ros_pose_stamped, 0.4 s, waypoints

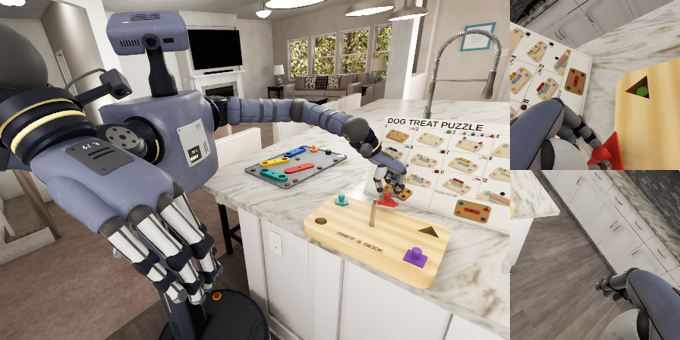R 366 -439 1233, 0 0 -100, 100 0 0, 96, tips 15 -12 123, 21 106 124, 4 106 125, -13 107 122, -28 104 102. L 663 151 1011, -1 0 -100, -100 -8 1, 6, tips 17 -32 124, 15 -61 125, 6 -45 63, -10 -43 56, -22 -42 51. Base. Camera 540 -584 1409, -35 85 -40, 94 34 -9
right_pose: {position: {x: 0.3661, y: -0.4395, z: 1.2327}, orientation: {x: 0.707, y: 0.707, z: 0.000, w: 0.000}}
right_gripper: {position: 0.0960}
right_thumb: {thumb_x: 0.0149, thumb_y: -0.0120, thumb_z: 0.1231}
right_index: {index_x: 0.0211, index_y: 0.1056, index_z: 0.1242}
right_middle: {middle_x: 0.0039, middle_y: 0.1063, middle_z: 0.1253}
right_ring: {ring_x: -0.0125, ring_y: 0.1067, ring_z: 0.1216}
right_little: {little_x: -0.0282, little_y: 0.1044, little_z: 0.1022}
left_pose: {position: {x: 0.6633, y: 0.1507, z: 1.0112}, orientation: {x: 0.735, y: -0.678, z: -0.002, w: 0.002}}
left_gripper: {position: 0.0055}
left_thumb: {thumb_x: 0.0166, thumb_y: -0.0323, thumb_z: 0.1240}
left_index: {index_x: 0.0155, index_y: -0.0610, index_z: 0.1251}
left_middle: {middle_x: 0.0063, middle_y: -0.0446, middle_z: 0.0630}
left_ring: {ring_x: -0.0100, ring_y: -0.0425, ring_z: 0.0560}
left_little: {little_x: -0.0219, little_y: -0.0419, little_z: 0.0506}
base: {forward: 0.0000, left: 0.0000, turn_left: 0.000}

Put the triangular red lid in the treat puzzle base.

right_pose: {position: {x: 0.3660, y: -0.4397, z: 1.2326}, orientation: {x: 0.707, y: 0.707, z: 0.000, w: 0.000}}
left_pose: {position: {x: 0.7339, y: 0.0858, z: 1.0086}, orientation: {x: 0.682, y: -0.731, z: 0.000, w: 0.001}}
left_gripper: {position: 0.0000}
left_thumb: {thumb_x: 0.0176, thumb_y: -0.0485, thumb_z: 0.1187}
left_index: {index_x: 0.0187, index_y: -0.0455, index_z: 0.1195}
left_middle: {middle_x: 0.0062, middle_y: -0.0437, middle_z: 0.0642}
left_ring: {ring_x: -0.0100, ring_y: -0.0418, ring_z: 0.0569}
left_little: {little_x: -0.0215, little_y: -0.0419, little_z: 0.0505}
base: {forward: -0.0001, left: 0.0000, turn_left: 0.000}
